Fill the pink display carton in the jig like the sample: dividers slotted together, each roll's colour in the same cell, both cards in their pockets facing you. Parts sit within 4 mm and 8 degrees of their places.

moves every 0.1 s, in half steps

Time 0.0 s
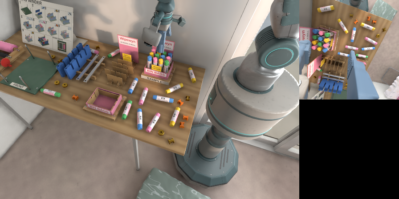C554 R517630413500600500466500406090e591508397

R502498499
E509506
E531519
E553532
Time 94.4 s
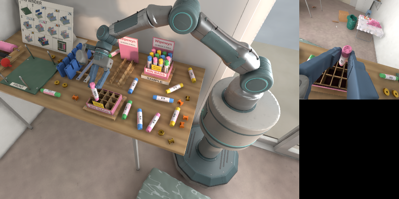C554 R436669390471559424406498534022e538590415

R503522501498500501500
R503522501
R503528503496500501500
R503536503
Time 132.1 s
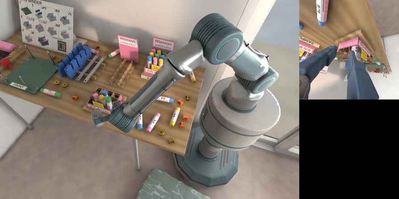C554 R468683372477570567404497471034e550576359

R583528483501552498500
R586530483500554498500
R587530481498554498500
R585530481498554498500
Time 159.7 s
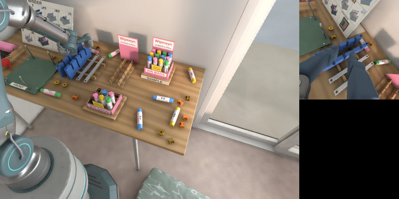C554 R399670463471572563590498544031e404556356

B553488501
B547489500
B539491500
B531493500
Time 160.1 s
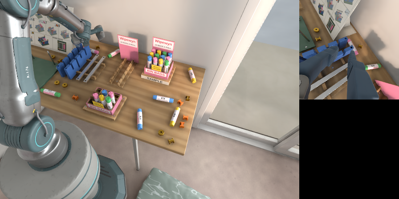C554 R410669481471572563590498544031e415556374

B522495501
B513497500
hold
hold
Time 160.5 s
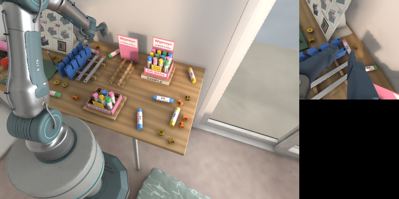C554 R413669487471572563590498544031e418556379

hold
hold
R504502502500494496503
R507506504498486490500
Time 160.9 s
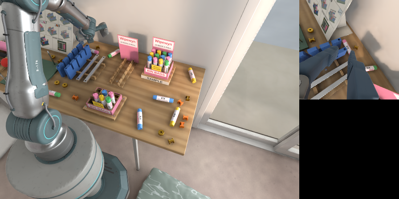C554 R413670486471573562589497545031e418556380

R515514506496474482500
R520520510496464476500
R523526512494458471500
R525526514494454468500
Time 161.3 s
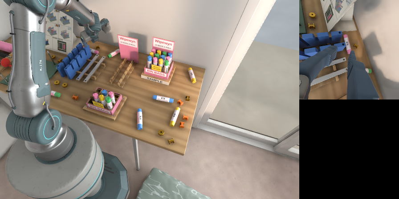C554 R417674489469579552574485566034e421560385

R526528514494452467500
R527528513494452468500
R529528513494452466500
R529526515493452466500
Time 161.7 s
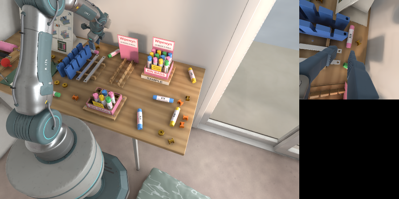C554 R423681492474589538541474587034e422567393

R530526513493452467500
R530528513494452466500
R528528514495452466500
R529526516494452466500
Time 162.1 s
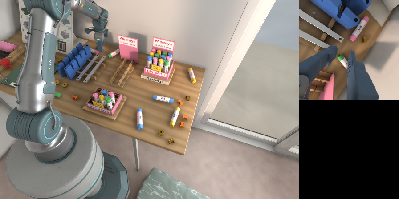C554 R429687496485595526501474597034e422574400

R530526517495452466500
R530526516494452467500
R529526516494452468500
R530524518495452467500
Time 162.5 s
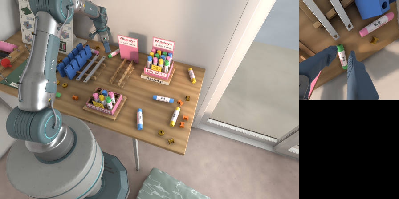C554 R436693500501598519461483591034e421581407

R530524517496454468500
R528522515495458470500
R521516511496468476500
R512508507498480483500
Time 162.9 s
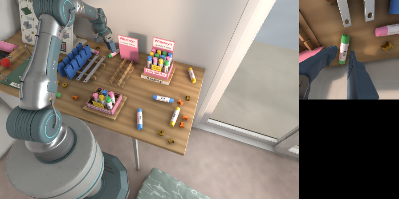C554 R442698503516597517434497575034e419586411

R507502501499490492500
hold
hold
R500498497
hold
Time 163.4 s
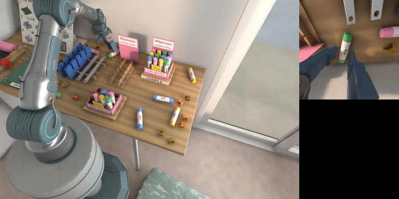C554 R442699504519597518430500572034e419587411

hold
hold
R500504497500498500500
R501514496500496500500
R501524496500496500500
